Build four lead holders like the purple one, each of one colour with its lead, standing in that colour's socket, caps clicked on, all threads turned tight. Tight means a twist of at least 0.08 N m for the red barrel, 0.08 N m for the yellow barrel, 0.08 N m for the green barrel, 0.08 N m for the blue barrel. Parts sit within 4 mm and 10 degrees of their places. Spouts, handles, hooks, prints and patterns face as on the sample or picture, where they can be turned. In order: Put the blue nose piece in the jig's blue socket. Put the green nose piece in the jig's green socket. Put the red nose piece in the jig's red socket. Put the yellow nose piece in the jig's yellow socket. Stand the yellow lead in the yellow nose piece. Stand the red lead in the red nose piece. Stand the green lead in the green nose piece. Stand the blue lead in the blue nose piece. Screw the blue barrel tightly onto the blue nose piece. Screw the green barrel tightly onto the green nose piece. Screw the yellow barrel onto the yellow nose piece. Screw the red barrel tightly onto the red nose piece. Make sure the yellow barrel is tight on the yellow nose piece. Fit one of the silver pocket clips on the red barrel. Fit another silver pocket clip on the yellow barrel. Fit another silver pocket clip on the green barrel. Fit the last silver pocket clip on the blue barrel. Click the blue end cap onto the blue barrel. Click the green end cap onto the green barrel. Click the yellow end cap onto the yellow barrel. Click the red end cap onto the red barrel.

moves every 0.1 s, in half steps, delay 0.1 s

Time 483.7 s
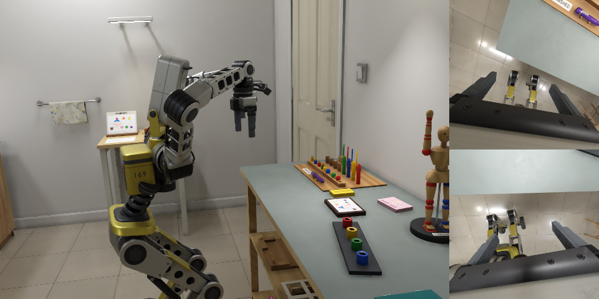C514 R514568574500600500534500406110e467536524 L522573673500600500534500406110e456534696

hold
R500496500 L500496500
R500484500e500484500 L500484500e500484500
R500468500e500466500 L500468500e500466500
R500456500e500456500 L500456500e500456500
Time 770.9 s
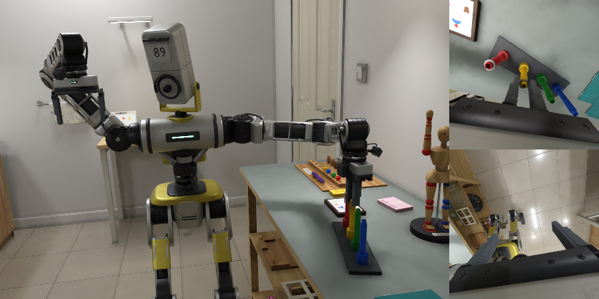C514 R394543521500600500401500487110e355511578 L587610506500600500522500402029e584572576

hold
hold
hold
L501480504
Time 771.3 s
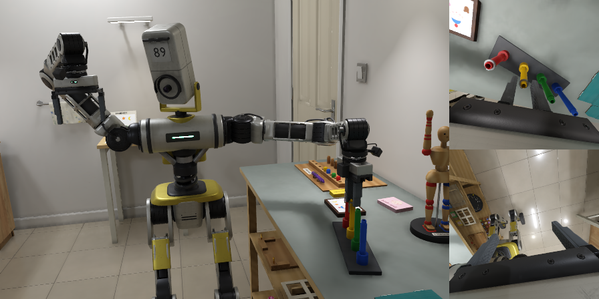C514 R394543521500600500401500487110e355510578 L587609506500600500522500402029e584572576

L503462513500498500500
L510464546500496500500
L518478581501496502500
L523490600501496502500
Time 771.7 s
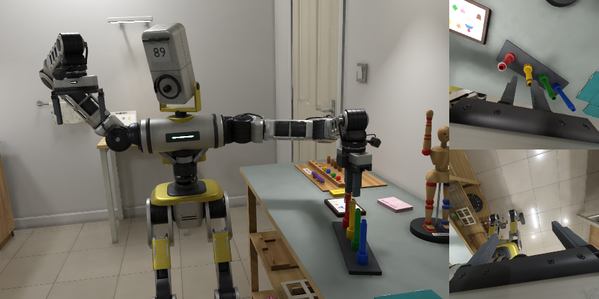C514 R394543521500600500401500487110e355510578 L589603513500600500524500403029e585570580

L523498607500496500500
L522502609500496500500
L522502609501496502500
L523504607501496502500e480480605
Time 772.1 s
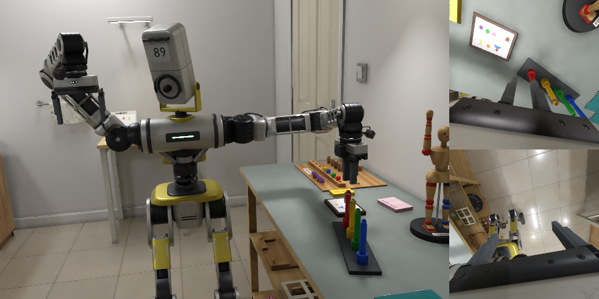C514 R394543521500600500401500487110e355510578 L594603536500600499527499404029e587566603

L523504607501496502500e472484601
L522502609500494500500e463484597
L523502607502494499500e458486591
L523502607e453490585
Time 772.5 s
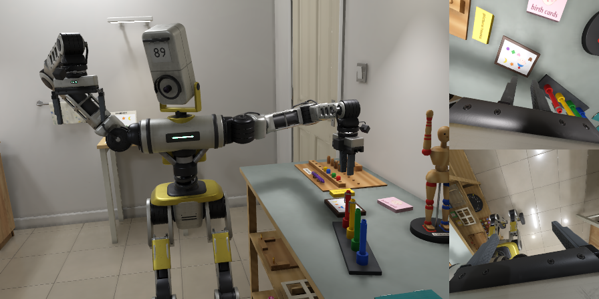C514 R394543521500600500401500487110e355511578 L599603560500600499530499405029e581562626

L523502607501496502500e448494582
L523502610501494502500e446496573
L525504609500494500500e445502566
L523504607
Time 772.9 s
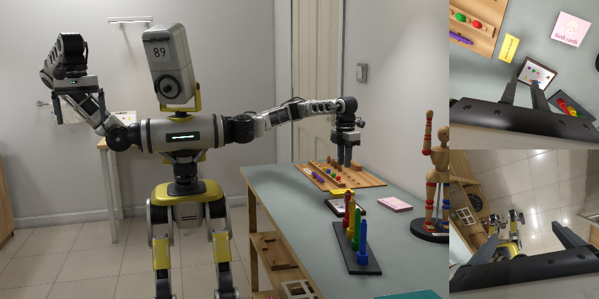C514 R394543521500600500401500487110e355511578 L604604584500600500534500406029e570560643

L523502607502496499500
L523502607503494500500
L523502607e454504535
L523504607500496500500e462510529
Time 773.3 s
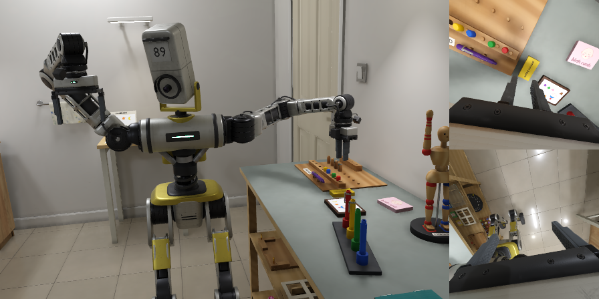C514 R394543521500600500401500487110e355510578 L609604607500600500537500407029e558560655

L523502607500494500500e465506524
L525502609502494499500e473502517
L523502607502496499500e482524512
L523502607502496499500e495544507
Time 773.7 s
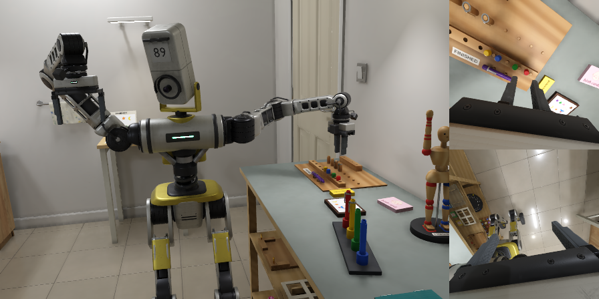C514 R394543521500600500401500487110e355511578 L614605631500600500540500408029e550562660

L522504609501496502500e498536501
L522504609501494502500e502510499
L523504607502494499500e507496496
L525512606502496499500
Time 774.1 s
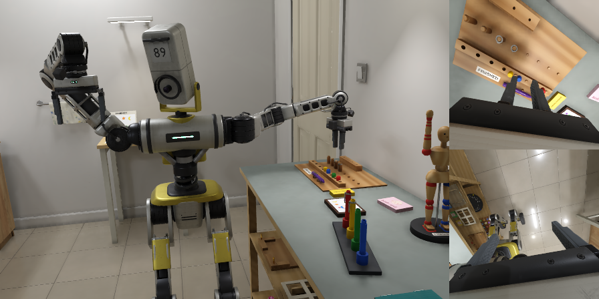C514 R394543521500600500401500487110e355511578 L619606655499600499544500410029e549568661

L524526599502496499500
L520550582502496499500
L516568557
L510566531
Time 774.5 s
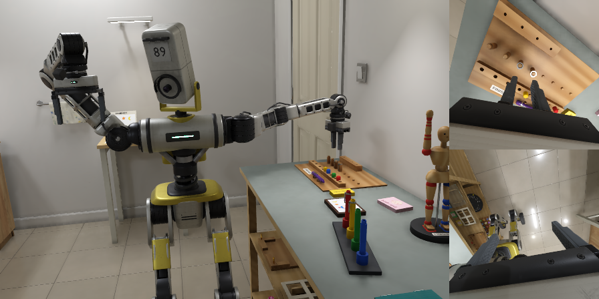C514 R394543521500600500401500487110e355510578 L623614674499600499546500411029e553568658

L506550511
L504526502
hold
hold
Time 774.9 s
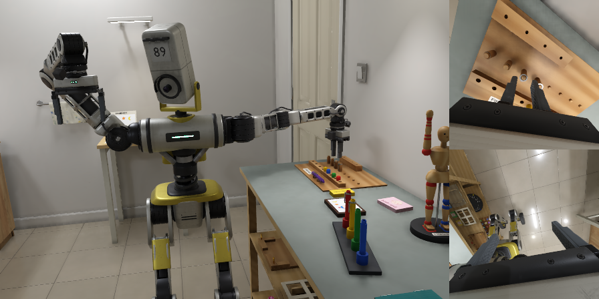C514 R394543521500600500401500487110e355510578 L624623677500600500546500411029e555572657

hold
L500500500
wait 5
L498516501
L497530503
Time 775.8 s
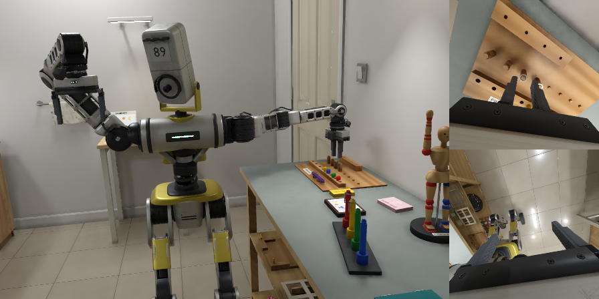C514 R394543521500600500401500487110e355510578 L624623677500600500546500411029e555572657

L497532503
L500526500
L500514500
L500504500
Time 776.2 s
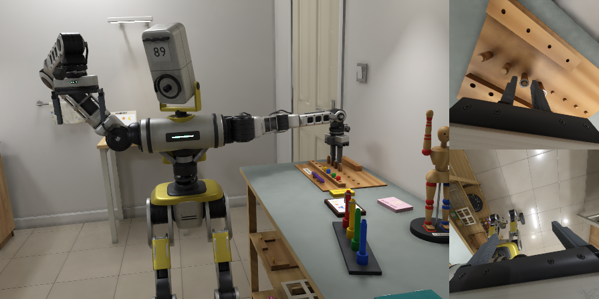C514 R394543521500600500401500487110e355510578 L624629677500600500546500411029e555575657

hold
L500500500500500500471
hold
hold
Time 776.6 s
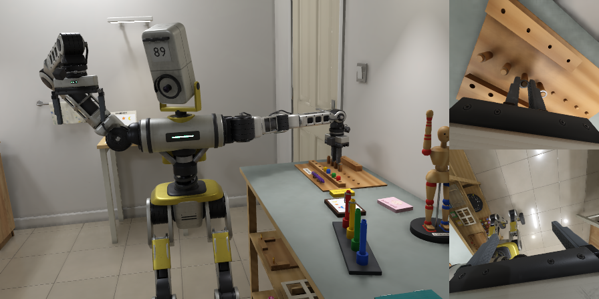C514 R394543521500600500401500487110e355510578 L624629677500600500546500411018e555575657

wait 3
L500478500
L500454497e501486502
L499428493
L497410484500502500500
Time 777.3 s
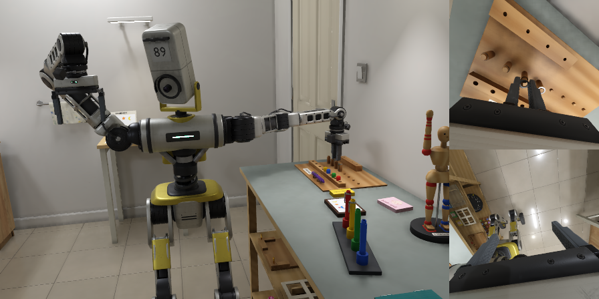C514 R394543521500600500401500487110e355510578 L624625677500600500546500411018e555574657

L492404465500504500500
L488414445500506500500
L483440423500506500500
L481466404500504500500e480502511
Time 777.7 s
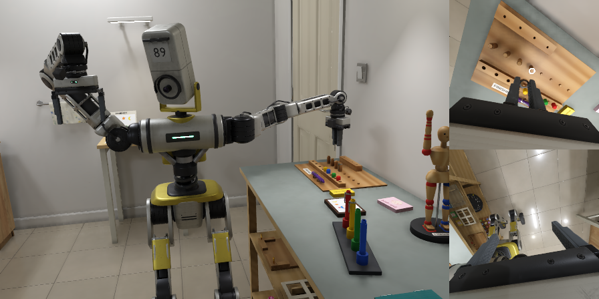C514 R394543521500600500401500487110e355511578 L622605670500600500544500410018e552565659

L479486396498504501500
L479496393498504501500
L478498391498504501500
L478498391
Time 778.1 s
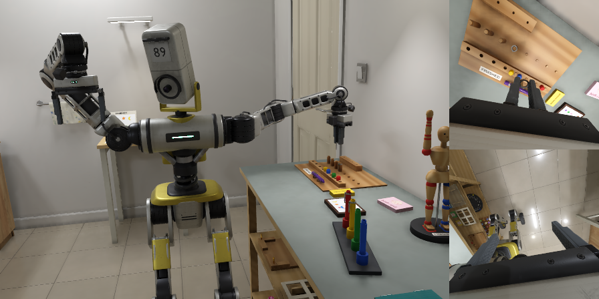C514 R394543521500600500401500487110e355510578 L618600648500600501541501409018e550565661

L480498390497504500500e514490491
L480498390e518484488
L478498391498504501500e530492480
L479496393498504501500e538494474
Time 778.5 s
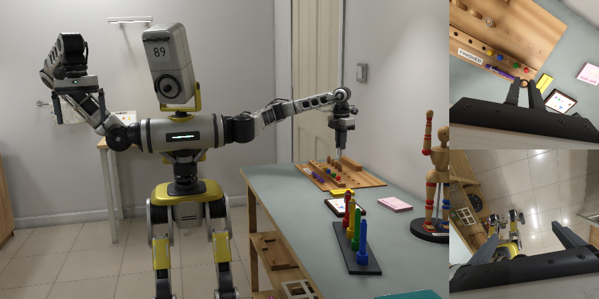C514 R394543521500600500401500487110e355510578 L613600625500600501538500408018e552563659

L479496393500504500500e534472472
L479498393500504500500e536470468
L478498391498504501500
L479496393497504500500e552506453
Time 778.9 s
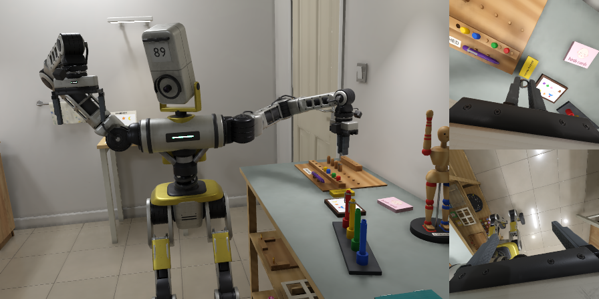C514 R394543521500600500401500487110e355511578 L608599601500600501535501407018e560559653

L479498393500504500500e555514444
L479496393500504500500
L479496393500504500500
L479496393
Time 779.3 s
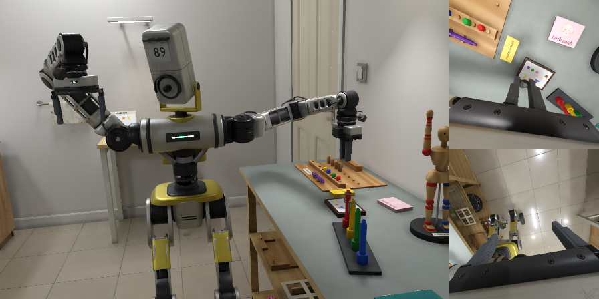C514 R394543521500600500401500487110e355511578 L604598578500600501533501405018e572560640

L479498393497504500500
L478496394
L478496394500504500500
L479496393500504500500
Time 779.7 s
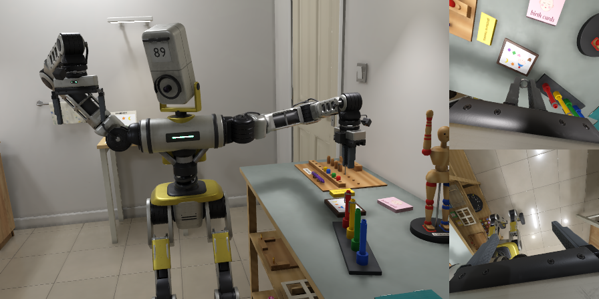C514 R394543521500600500401500487110e355511578 L599597554500600500530500405018e582561622

L479498393500504500500
L479498393500504500500
L479496393499504498500
L479496393499504498500e494516389
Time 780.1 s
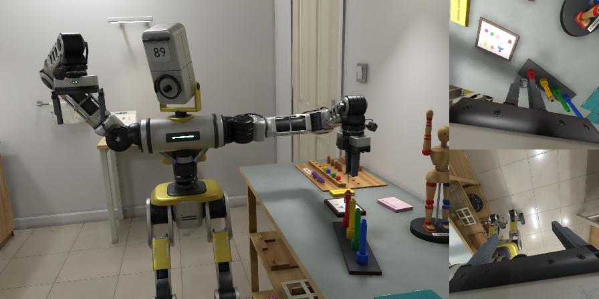C514 R394543521500600500401500487110e355511578 L594597531499600501527501404018e587567598

L477496393499504498500e485504393
L477496393499504498500e477492397
Re501500502 L479500396499504498500e470482403
L481500402e464472415
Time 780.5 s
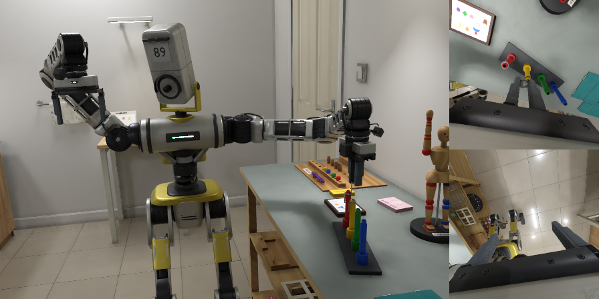C514 R394543521500600500401500487110e355510578 L589596508500600501525501403018e584569574

L485502422
L490506446497502500500
L496512470
L499510486500502500500
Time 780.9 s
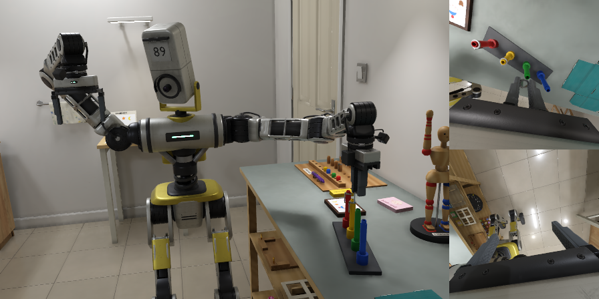C514 R394543521500600500401500487110e355510578 L586597491500600500523500403018e577565558

L501506494
hold
hold
hold
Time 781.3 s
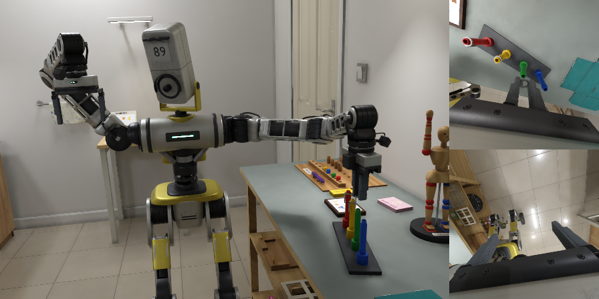C514 R394543521500600500401500487110e355510578 L585598488500600500523500403018e576565556

hold
L498516501
L497532503
L497540503
L498538501
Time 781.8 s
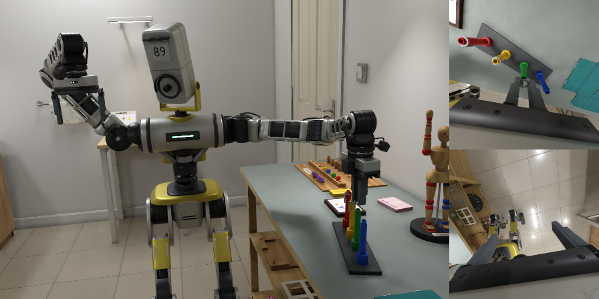C514 R394543521500600500401500487110e355510578 L585602489500600500523500403018e576567557

L500532500
L500524500
L500520500
L501522502
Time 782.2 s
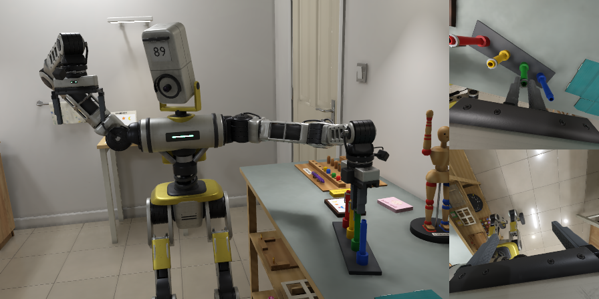C514 R393543522500600500401500487110e355510578 L585608489500600500523500403018e577569559

L501518502
L500512500
hold
hold
L501506502
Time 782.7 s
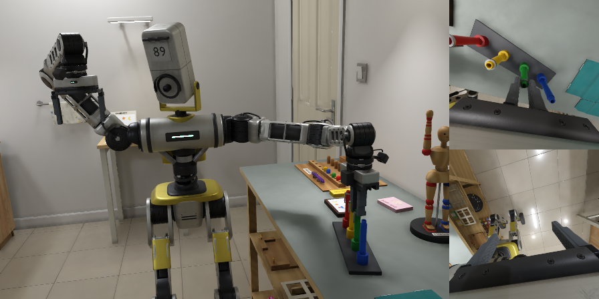C514 R393543522500600500401500487110e355510578 L585609489500600500523500403018e577570559

L501502502500500500511
L501500502
hold
hold
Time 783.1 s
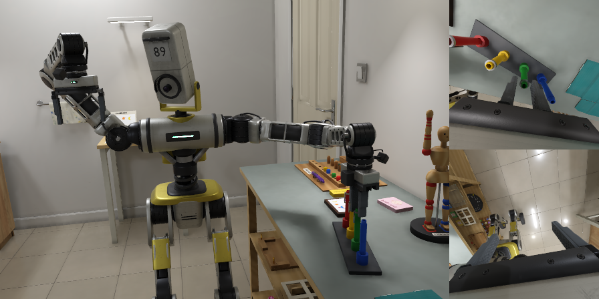C514 R394543521500600500401500487110e355510578 L585609489500600500523500403029e578570559

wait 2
L501480502
L503464510
L510464544500498500500
L518476578501496502500
